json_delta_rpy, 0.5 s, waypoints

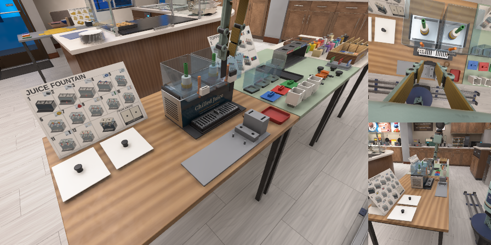R 693 -386 356, 12 -6 -99, -42 -91 1, 41. Base. Camera 518 269 558, 39 -69 -61, -89 -45 -6

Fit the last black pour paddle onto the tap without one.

{"arm": {"position": {"x": 63.2, "y": 25.9, "z": 21.5}, "rotation": {"roll": 0.4, "pitch": -0.5, "yaw": 0.1}, "grip": 0.17}}
